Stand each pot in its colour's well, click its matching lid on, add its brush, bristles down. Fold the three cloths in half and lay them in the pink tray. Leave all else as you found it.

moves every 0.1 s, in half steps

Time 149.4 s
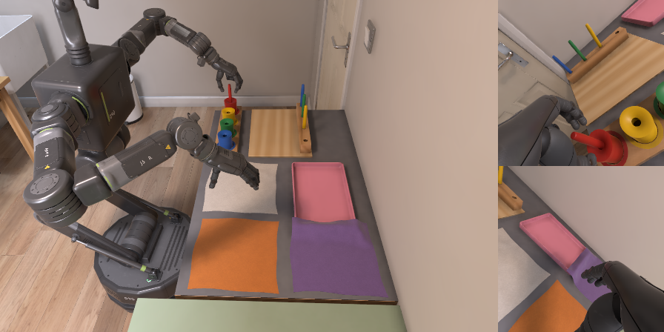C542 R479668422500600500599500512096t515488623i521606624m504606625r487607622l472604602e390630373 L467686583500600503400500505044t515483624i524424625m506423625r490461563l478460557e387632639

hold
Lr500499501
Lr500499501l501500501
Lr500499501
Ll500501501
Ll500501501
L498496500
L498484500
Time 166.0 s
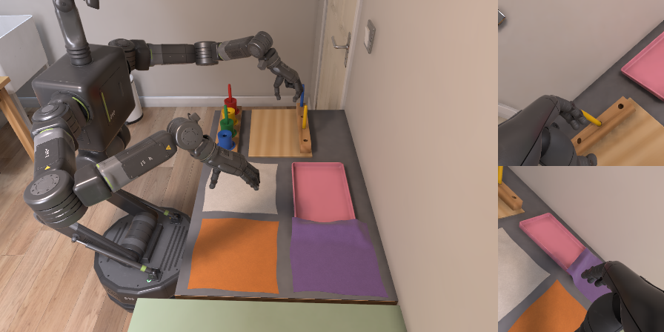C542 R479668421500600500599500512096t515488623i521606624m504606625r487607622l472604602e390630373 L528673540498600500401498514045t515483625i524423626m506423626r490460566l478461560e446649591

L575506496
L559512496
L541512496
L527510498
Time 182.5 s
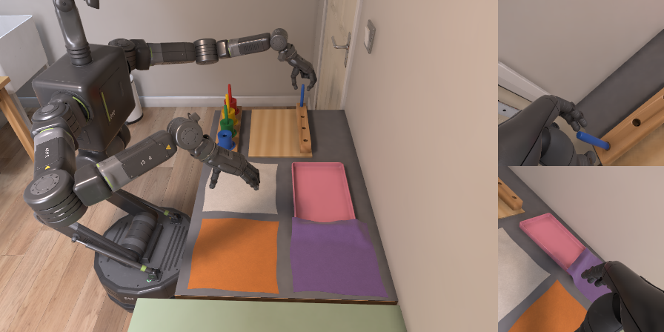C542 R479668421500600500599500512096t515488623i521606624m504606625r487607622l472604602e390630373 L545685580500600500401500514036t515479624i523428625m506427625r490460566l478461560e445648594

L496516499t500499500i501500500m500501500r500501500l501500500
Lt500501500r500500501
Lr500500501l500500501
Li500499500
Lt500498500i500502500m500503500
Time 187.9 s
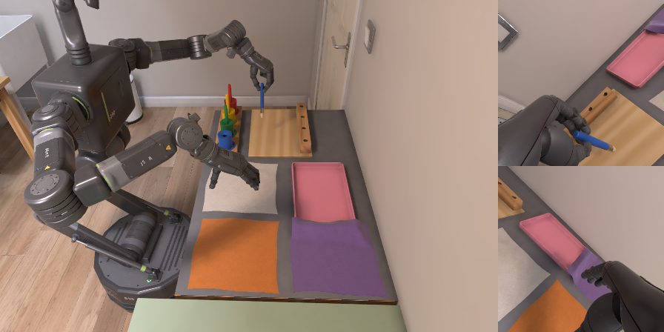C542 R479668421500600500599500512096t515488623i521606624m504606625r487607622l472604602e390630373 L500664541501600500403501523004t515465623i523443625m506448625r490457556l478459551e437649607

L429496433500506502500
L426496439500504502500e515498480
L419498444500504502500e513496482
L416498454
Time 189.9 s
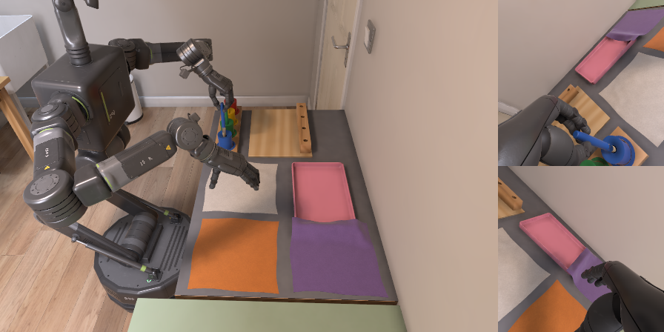C542 R479668421500600500599500512096t515488623i521606624m504606625r487607622l472604602e390629373 L465672522499600500404500527004t515465623i523443625m506448625r490457556l478459551e439651603

L498516502
L498520502
L498522502
L498526502
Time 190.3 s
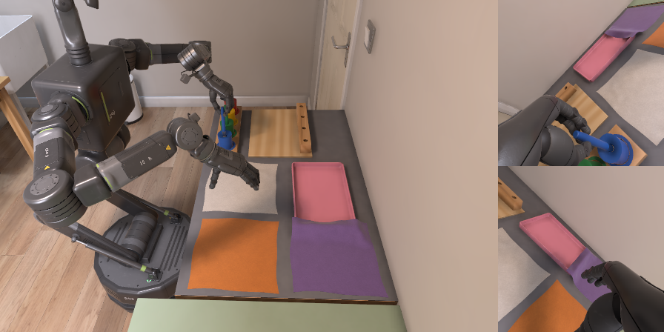C542 R479668421500600500599500512096t515488623i521606624m504606625r487607622l472604602e390629373 L465676522499600500404500527004t515465623i523443625m506448625r490457556l478459551e438653604

L498528502
L498528500
L498526500
L500522502
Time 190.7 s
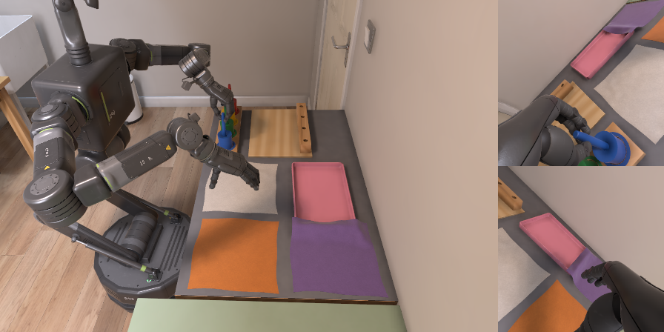C542 R479668421500600500599500512096t515488623i521606624m504606625r487607622l472604602e390629373 L465683522499600500404499527004t515465623i523443625m506448625r490457556l478459551e436656605

L498520502
L498516502
L498512502
hold
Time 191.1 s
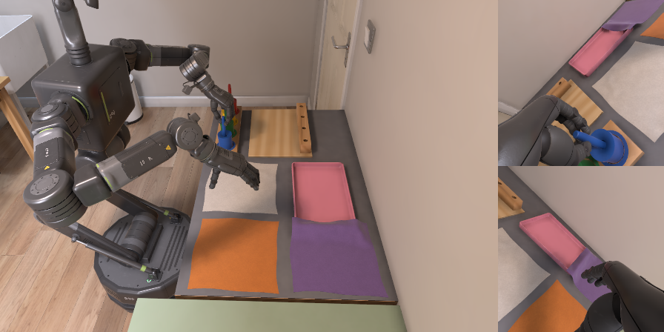C542 R479668421500600500599500512096t515488623i521606624m504606625r487607622l472604602e390629373 L465686522499600500404499527004t515465623i523443625m506448625r490457556l478459551e435658606

hold
hold
Lt500493498i499505498m500502499
Lt501500500i500501500m500501500
Lt500501500i500499500m500499500
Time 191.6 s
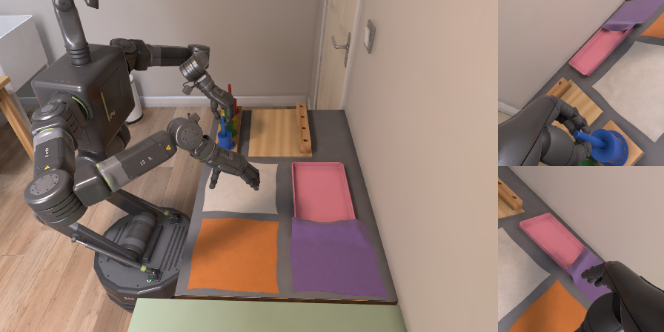C542 R479668421500600500599500512096t515488623i521606624m504606625r487607622l472604602e390629373 L465686522499600500404500527006t515466624i524442626m506448625r490457556l478459551e435659606

Lt500501500i500498500m500498500
Lt499501500i500498500m500497500
Lt500502500i500498500m500497500
Lt500509500i500492500m500487500r500502503l500501502
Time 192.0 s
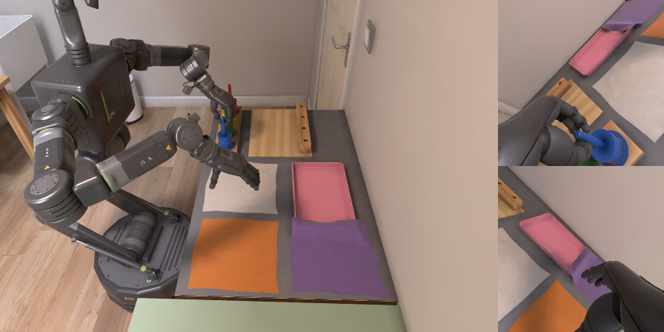C542 R479668421500600500599500512096t515488623i521606624m504606625r487607622l472604602e390629373 L465686522499600500404500527010t515467624i524440626m506445625r490457556l478459551e435659606

Lt500514500i500487500m500483500r500503504l501502505
Lt500515500i500485500m500482500r500502506
Lt500509501r500500504
Lt500503501r500500502l500500502
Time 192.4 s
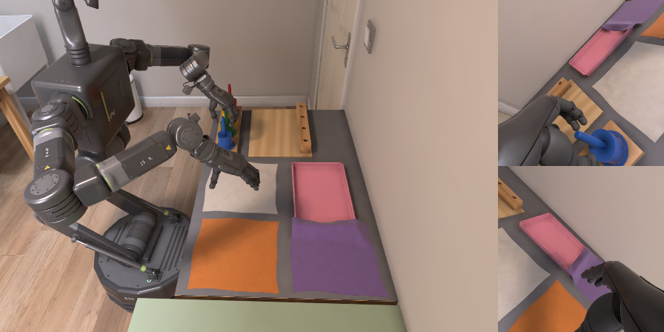C542 R479668421500600500599500512096t515488623i521606624m504606625r487607622l472604602e390630373 L465686522499600500404500527044t515484624i524424626m506425625r490459562l479461556e435659606

Li500499500m500498500r500500502l500500502
Lr500500502
Lr500500502l500500502
Lr500500502
hold
Lr500500501
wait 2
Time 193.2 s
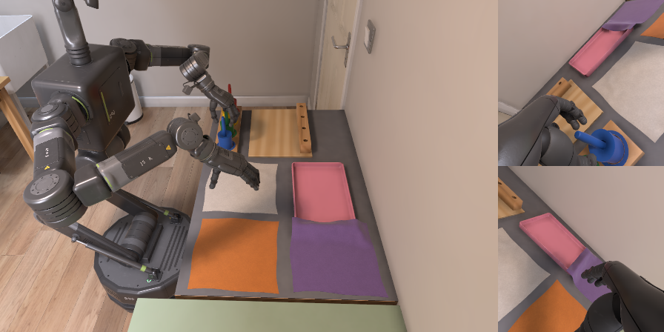C542 R479668421500600500599500512096t515488623i521606624m504606625r487607622l472604602e390629373 L465686522499600500404500527044t515483625i524423626m506424625r490460566l478461559e435659606

L498486502
L498470500
L498452500
L498440498t500502500i500499500m500498501e519466491
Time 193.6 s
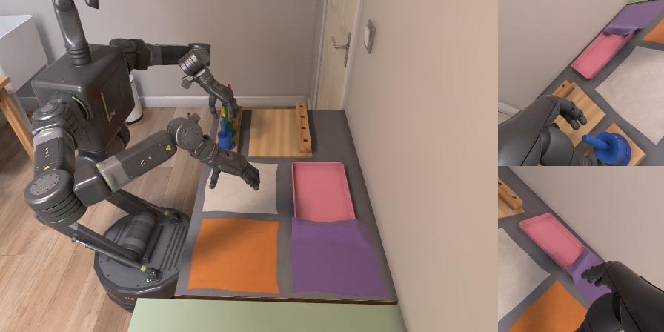C542 R479668421500600500599500512096t515488623i521606624m504606625r487607622l472604602e390630373 L465681522500600500404500527044t515483625i524423626m506424625r490460566l478461559e436656605

L504434488500502500500
L512436473500506500500i500498500m500498500
L524458447500510500500t500504500i500496500m500496500
L532482428500512500500t500502500i500498500m500499500
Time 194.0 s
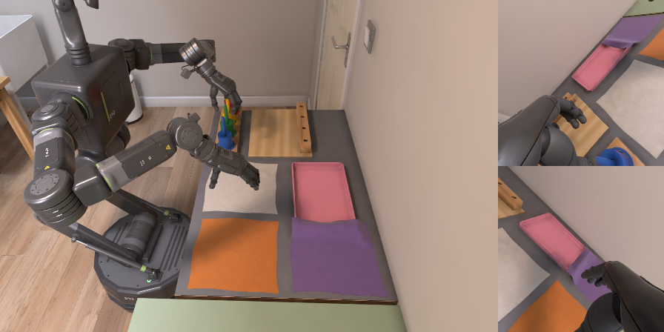C542 R479668421500600500599500512096t515488623i521606624m504606625r487607622l472604602e390630373 L468669516500600500405500531049t515485625i524421626m506421626r490460566l478461559e443650597

L530494428500510500500t500505500i500495500m500495500
L525494439500510498500t500502500i500498500m500498500
L518496456500508498500t500504500i500496500m500496500
L512496473
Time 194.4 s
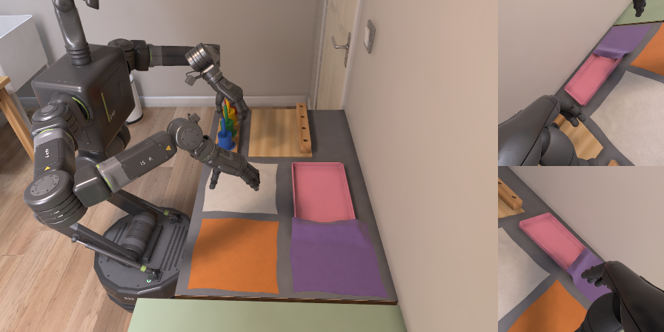C542 R479669421500600500599500512096t515488623i521606624m504606625r487607622l472604602e390630373 L474668502499600501408499538058t515490625i524417626m506416626r490460566l478461559e448649585

L506496487498502498500
hold
hold
hold
hold
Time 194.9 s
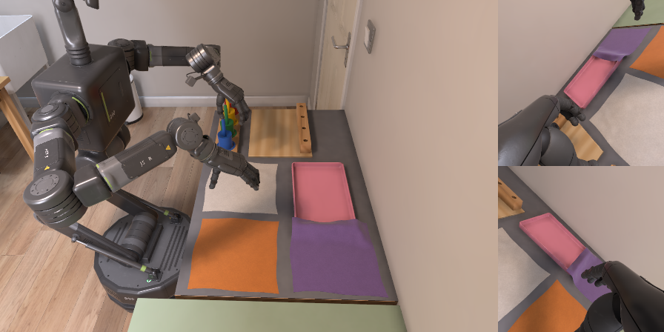C542 R479668421500600500599500512096t515488623i521606624m504606625r487607622l472604602e390630373 L475668500500600500408500539061t515491625i524415626m506415626r490460566l478461559e449649584

Le499492504
Le500466512
Le501440520
Le499428522
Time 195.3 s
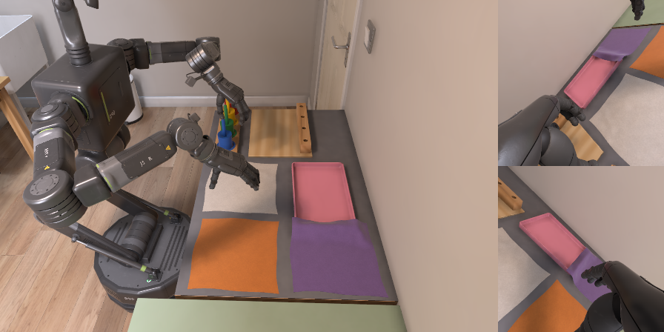C542 R479669421500600500599500512096t515488623i521606624m504606625r487607622l472604602e390629373 L475668500500600500408500539061t515491625i524415626m506415626r490460566l478461559e449642586

Le497426520
L498496502e494424513
Le492428511
Le491430507
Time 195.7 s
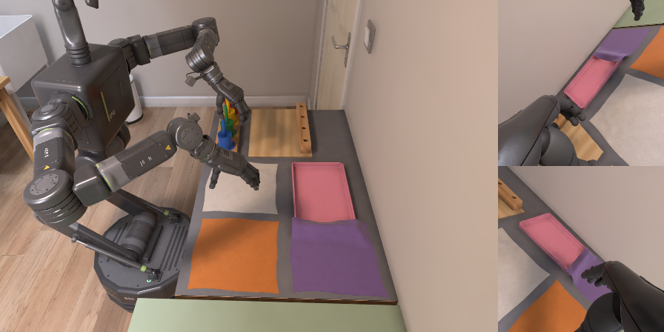C542 R479668421500600500599500512096t515488623i521606624m504606625r487607622l472604602e390629373 L475668500500600500408500539061t515491625i524415626m506415626r490460566l478461559e448626589

Le488428502
Re502492502 Le484426500
Le484434496
hold
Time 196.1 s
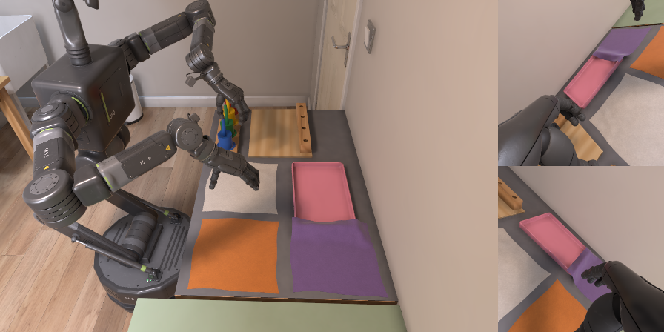C542 R479669421500600500599500512096t515488623i521606624m504606625r487607622l472604602e390629373 L475668500500600500408500539061t515491625i524415626m506415626r490460566l478461559e445612589

hold
hold
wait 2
Li500499500
Lt500505500i499494501m500497500r500501504l501500501
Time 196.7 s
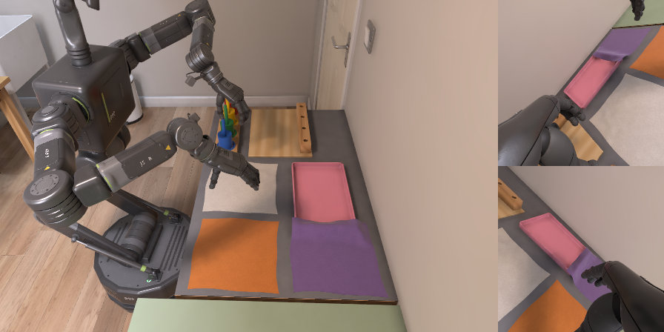C542 R479668421500600500599500512096t515488623i521606624m504606625r487607622l472604602e390630373 L475668500500600500408500539061t515491625i524415626m506415626r490460566l478461559e445611589

Lt500512500i498487500m499490500r500501521l502503512
Lt500517499i498486500m498483500r497479548l500493536
Lt501516498i498488499m498483500r496449551l494462547
Li499492498m499488499r497439531l491435528
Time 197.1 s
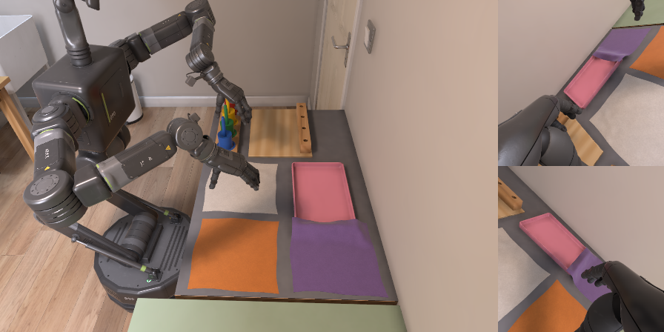C542 R479668421500600500599500512096t515488623i521606624m504606625r487607622l472604602e390630373 L475668500500600500408500539096t515510624i521397625m504397626r487427621l476440606e445611589

Lt500504499r500455507l493449508
Ll499473495
Lr501491498l501490496
B500498500
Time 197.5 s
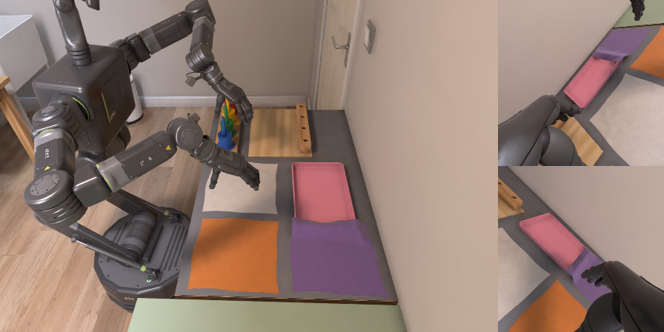C542 R479668421500600500599500512096t515488623i521606624m504606625r487607622l472604602e390630373 L475668500500600500408500539096t515512623i521397625m504393625r487395622l472399604e445611589

B502492500
B504482500
B506471501
B508462501
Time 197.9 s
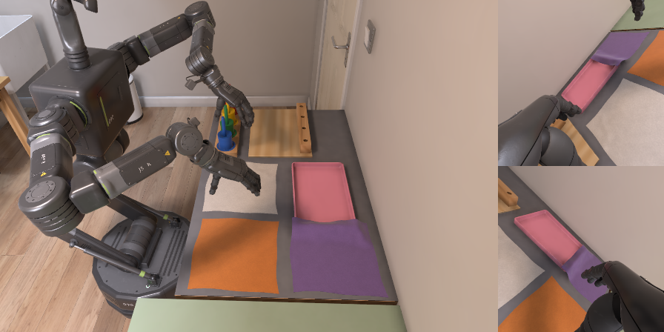C542 R480668413500600500599500513096t515488623i521606624m504606625r487607622l472604602e391630366 L475668492500600500408500538096t515512623i521397625m504393625r488393621l472396602e445611582

B509454500
B511447500
B512444501
B513440501
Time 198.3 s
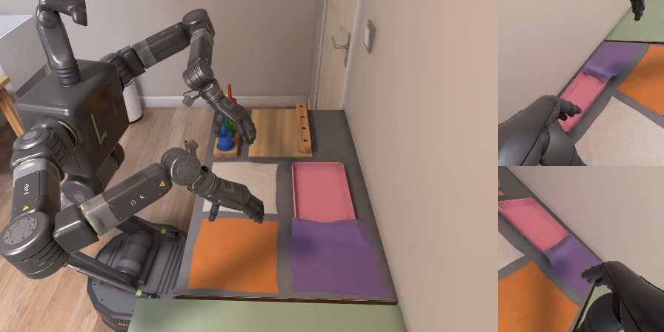C542 R482668389500600500599500513096t515488623i521606624m504606625r487607622l472604602e393630344 L477668468500600500408500538096t515512623i521397625m504393625r488393621l472396602e447611560

B513438501
B512439501
B512441501
B511445501
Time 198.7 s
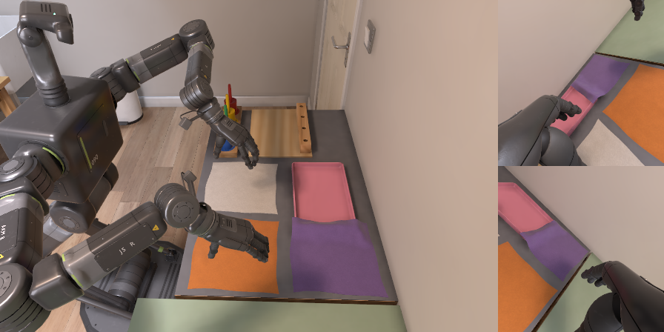C542 R483669363500600500599500513096t515488623i521606624m504606625r487607622l472604602e395630318 L479668442500600500408500538096t515512623i521397625m504393625r488393621l472396602e448611534

B510451501
B508458501
B507466500
B505476500
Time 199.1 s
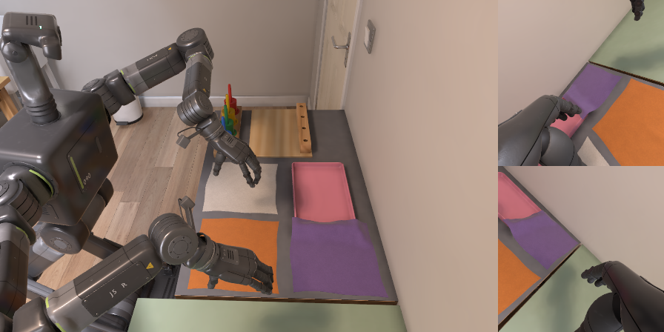C542 R485669347500600500599500513096t515488623i521606624m504606625r487607622l472604602e397630299 L480668426500600500408500538096t515512623i521397625m504393625r488393621l472396602e449611516

B503486500
hold
hold
hold
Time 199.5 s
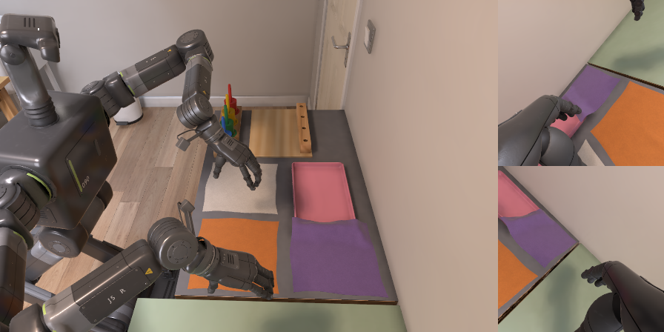C542 R485668344500600500599500513096t515488623i521606624m504606625r487607622l472604602e397629295 L480668423500600500408500538096t515512623i521397625m504393625r488393621l472396602e449611512

hold
hold
hold
hold
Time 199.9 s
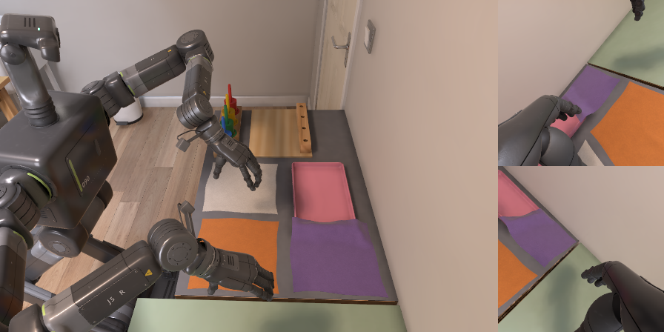C542 R485669344500600500599500513096t515488623i521606624m504606625r487607622l472604602e397630295 L480668423500600500407500538096t515512623i521397625m504393625r488393621l472396602e449611512

hold
hold
R500504502e504518501 L500506502e508526501
R500520502e508548499 L500520502e518566502
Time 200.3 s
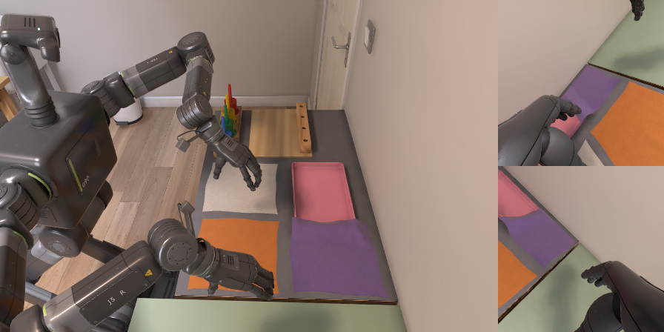C542 R485669344500600500599500513096t515488623i521606624m504606625r487607622l472604602e397631295 L480669423500600500408500538096t515512623i521397625m504393625r488393621l472396602e450613512

R500538502500500502500e512574498 L500538502500500502500e524596503
R500550502e514588498 L502550502e526608502
R500556502e512590498 L502556502e527612498
R500556502500500500500e510584497 L498556502500500500500e525606497
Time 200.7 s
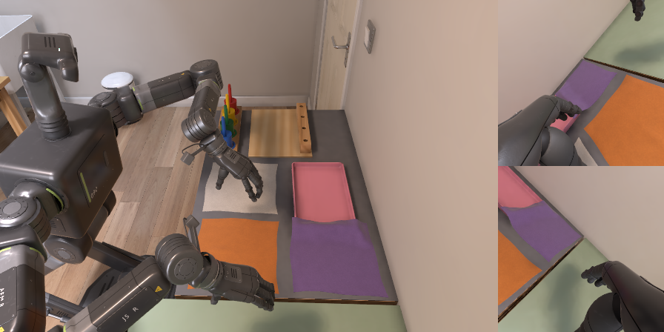C542 R485680344499600500599501513096t515488623i521606624m504606625r487607622l472604602e399648295 L481679423499600500408499538096t515512623i521397625m504393625r488393621l472396602e455635512

R498548502e512576498 L496550501e523596495
R498542502e512570498 L498542502e521586493
R498542502e512570498 L498542502e521584493
R498540502e514568498 L498542502e521582491
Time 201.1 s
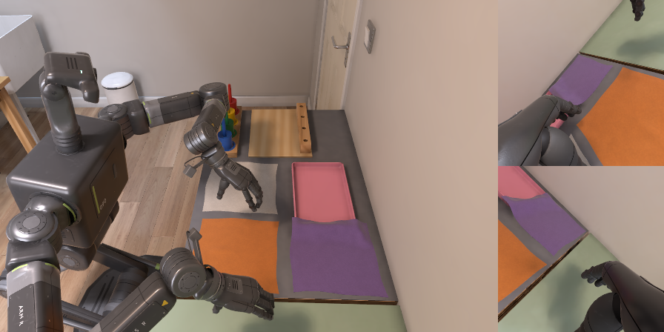C542 R485691344499600500599501513096t515488623i521606624m504606625r487607622l472604602e402664294 L480690423499600500408499538096t515512623i521397625m504393625r488393621l472396602e460654511

R498538502e516570498 L498538502e522584489
R498530502e518570501 L498532502e522584485
R496518501e520564501 L496520501e523576481
R495502503498500498500e516544502 L496506501500500498500e517554482
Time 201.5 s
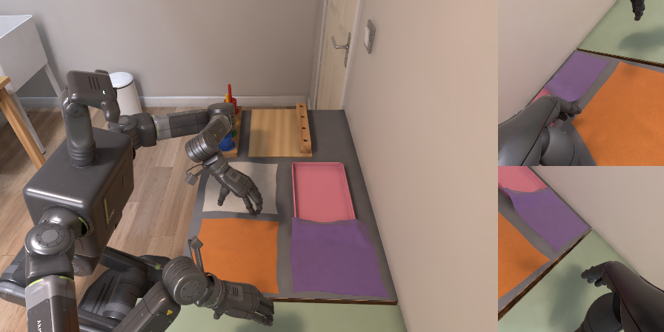C542 R485698344499600500599501513096t515488623i521606624m504606625r487607622l472604602e405678294 L480697423499600500408499538096t515512623i521397625m504393625r488393621l472396602e465672508

Re510520503 L496496501e508526489
L496494501
hold
hold
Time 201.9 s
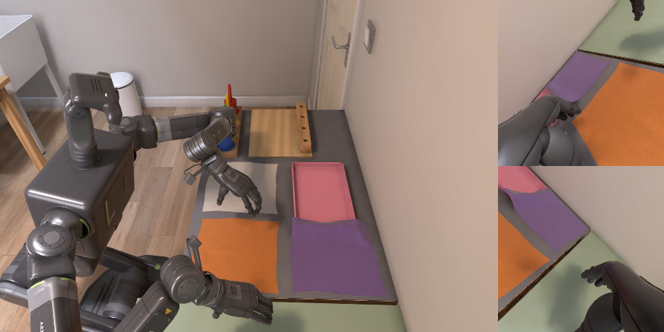C542 R485697344500600500599500513096t515488623i521606624m504606625r487607622l472604602e406681294 L480696423500600500408500538096t515512623i521397625m504393625r488393621l472396602e465675507

R513502506t500501500i500499500m500499500r500499500l500499500 L512502502t500499500i500498499m500502500r500501500
R526502514t500505502i500497501m500498500r500496500l500498501 L526502504500498500500t500498501i500499500m500503500r500503500l500501501
R539504522t500501500i500499500r500498500l500499501 L540502506t500498501i500499500m500503500r500503500l500502501
R553508528t500508502i500495501r500495500l500496502 L552502505498498500500t500495501i500501500m500503500r500503500l500501501
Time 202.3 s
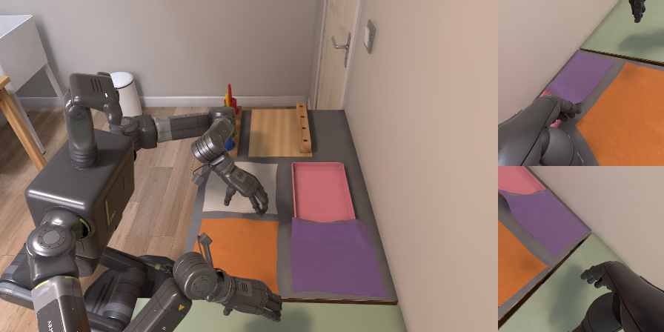C542 R491698347500600500599500513096t515490624i521603625m504605625r488604622l472603603e411682297 L486697423500600500407500537096t515510624i521397625m504396625r488396621l472398603e465675507

R568512534t500518503i500490502m500496500r500496500 L564502505498496500500t500495501i499500500m500501500r500504500l500503502
R579512539500500498500t500505500i500494500m500495500r500496500l500499500 L576504505t500490502i500501500m500502500r500505500l500504502
R583512542t500499499i500496500m500495500r500495500l500499500 L582504505500496498500t500496500i500500499m500505500r500504500l500501501
R585512542t500497498i500498499m500493500r500495500l500497501 L582504505500496498500i500504500m500506501r500505500l500502501
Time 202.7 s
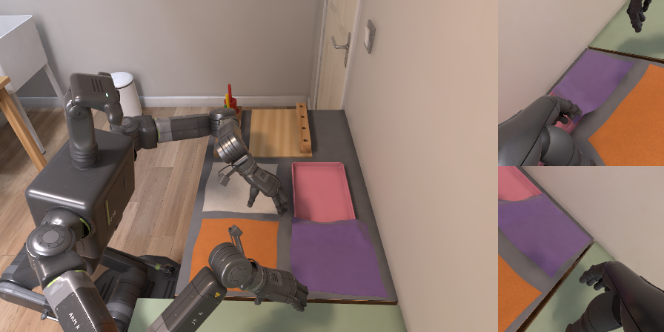C542 R509701355500600500599500513083t515499626i521595626m504599625r488597622l473595607e425684306 L503698424500600500406500534086t515502626i521401626m504400625r488401621l472400605e465676507

R585512542t500504499i500496500m500495500r500495500 L580502505498496498500i500504500m500506501r500505500
R583512540501500496500t500506499i500496500m500493500r500495500l499497501 L580502505498496498500t500499499i500504500m500505500r500505500l500507503e506494485
R585512540t500503500i500495500m500495500r500495500l499499501 L582502503498494498500t500496500i500503500m500504500r500505500l500507503e507492479
R587512540t500503500i500496500m500493500r500495500l499497500 L582502503t500495500i500505500m500504500r500505500l500507503e508494473
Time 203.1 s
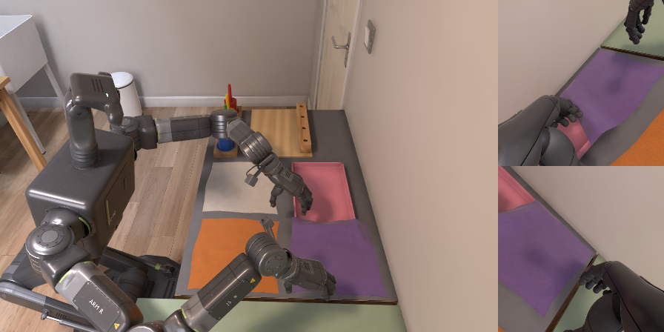C542 R527704363500600501599500513072t515504625i521589625m504591625r488591622l473589609e438684320 L521699425500600499405500531079t515500624i521406626m504407626r488408621l472407608e467675503

R585512540t500503500i500496500r500495500 L580504505500496498500t500495500m500505500r500505500l500505502e508496469
R581514540t500503500i500495500m500495500r500495500l500497500 L580504505500496498500t500495500i500505500m500505500r500505500l500506501e511494465
R569522530501500496500t500503500m500495500r500495500 L572502502498496498500t500495500m499505500r500505500
R554532520t500503500i500496500m500495500r500496500 L562500503499496496500t500495500i500503500m499505500r500505500l500503500
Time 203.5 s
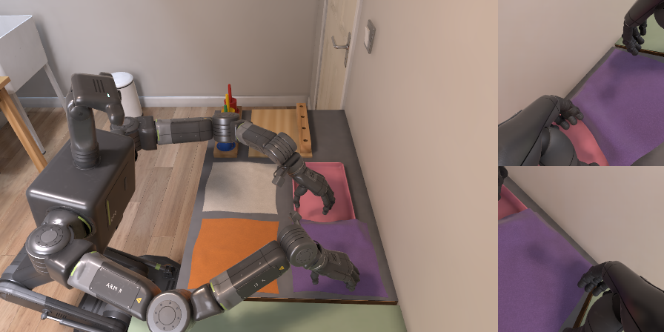C542 R544709371501600501599499514062t515507625i521584625m504585625r488585622l473585609e448681336 L538701426500600499404501529067t515494624i521411626m504413626r488415621l472414609e469674496

R537534511t500503500 L546498500t500495500i500503500m500505500
R523528505t500504500 L534500501500498498500t500495500i500503500m500504500
R512520502t500505500i500497500m500498500 L520500501t500497500i500503500
R506510501t500501500i501500500m499500500 L510498499i500504500
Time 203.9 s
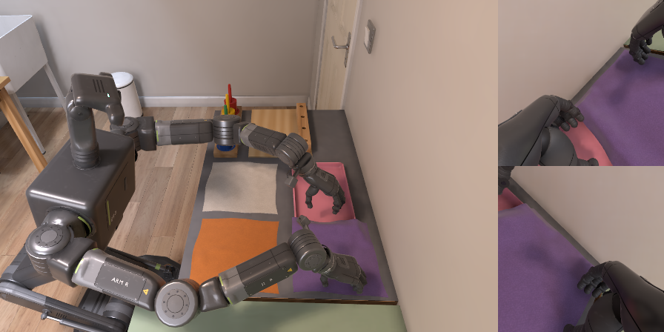C542 R549715372501600501599499514056t515511625i521582626m504582625r488583622l473585609e451681342 L545701426501600499404501528058t515489624i521415626m504417626r488417621l472415609e470673491

Rt500500499i500501500m500501500 Lt500498500i501500500m500501500
R498498500t500499500i500501500m500501500 Lt500492500i500502500m500502500
Lt500499500i500500499m500501500
Lt500502500i500502500m500499500
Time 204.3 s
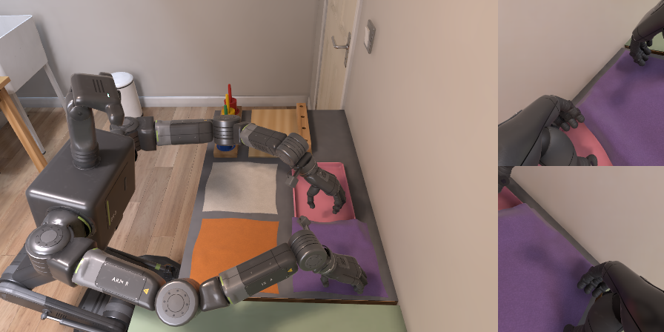C542 R549715372502600501599498513057t515511625i521582626m504583625r488583622l473585609e451681343 L545701426502600499404502528053t515485624i521417625m504419626r488417621l472415609e470673490

Lm500499500
hold
R496496499
R494496499
hold
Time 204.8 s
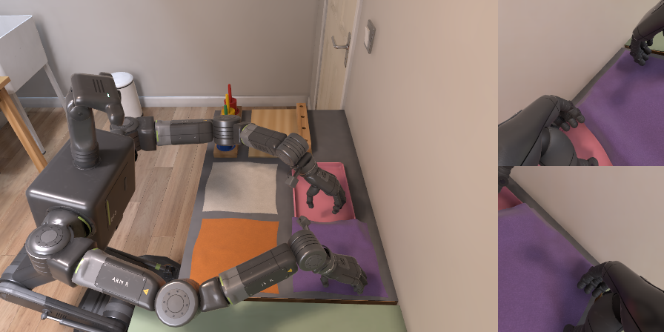C542 R549715372502600501599498513057t515511625i521582626m504583625r488583622l473585609e451681342 L545701426502600499404502528055t515488624i521418626m504418626r488417621l472415609e470673490

hold
hold
R498502502
R498506502
R496508499
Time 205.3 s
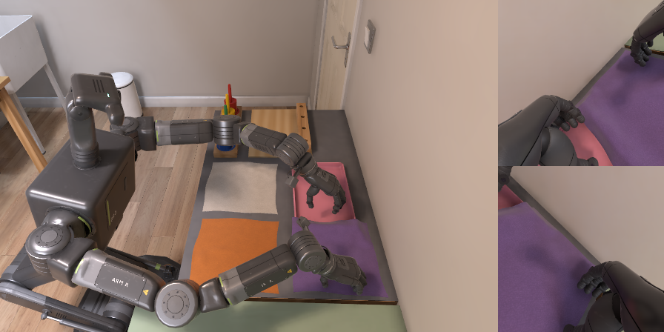C542 R549716372502600501599498513057t515511625i521582626m504583625r488583622l473585609e451682342 L545701426502600499404502528055t515488624i521418626m504418626r488417621l472415609e470673490

R496506499
R498506500
R498504502
Rt500501500
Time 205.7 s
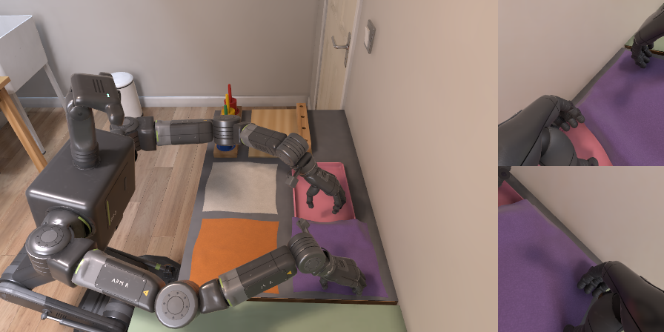C542 R549717372502600501599498513057t515510625i521582626m504583625r488583622l473585609e451683342 L545701426502600499404502528055t515488624i521418626m504418626r488417621l472415609e470673490

hold
R498502500
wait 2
R498502500500500502500
Rt501503500i500498500m500498500r500498500l500498500
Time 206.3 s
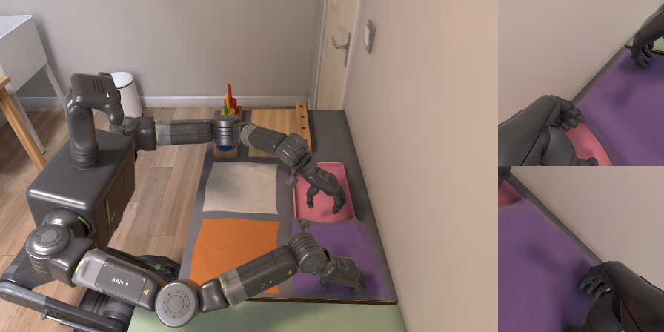C542 R549717372501600501599499513057t515511625i521582626m504583625r488583622l473585609e451682343 L545701426502600499404502528055t515488624i521418626m504418626r488417621l472415609e470673490

Rt501506500i500497500r500494500l500494500
Rt501514499i500493500m500496500r500494500
Rt502522497i500490499m500494499l500496500
Rt502523496i500489498m500493499r500496500l500497500
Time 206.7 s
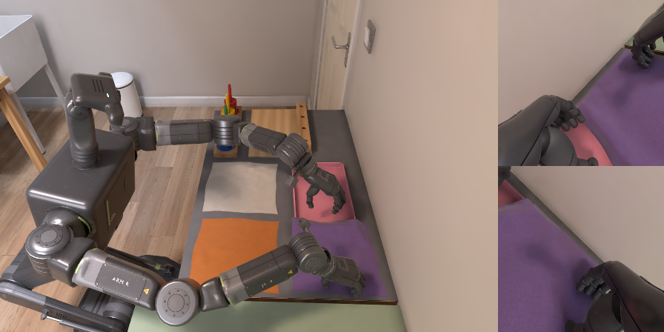C542 R549718372500600501599500514042t515520624i521575625m504579625r488577622l473579609e451682343 L545701426502600499404502528055t515488624i521418626m504418626r488417621l472415609e470673490

Rt501514497m500493499r500493500l500494500
Rt500503500i500496500m500493500r500492500l500492500
Rt499497501i500499501
Rt499494502i500502501m500497500r500499500l500499500
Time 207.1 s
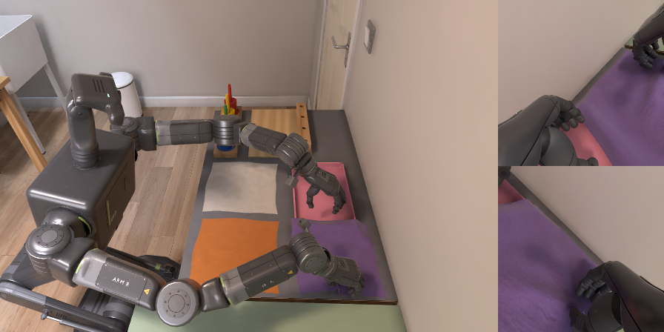C542 R549718372501600501599499514024t516532622i521568624m504574625r488569622l473571609e451682343 L545701426501600499404502528055t515488624i521418626m504418626r488417621l472415609e470673490

Rt499489502i500506501m500501500r500505500l500505500
R496500499500500502500t499487502i500508501m500503501r500508500l500508500
Rt499488501
Rt499489501i500505500m500503501
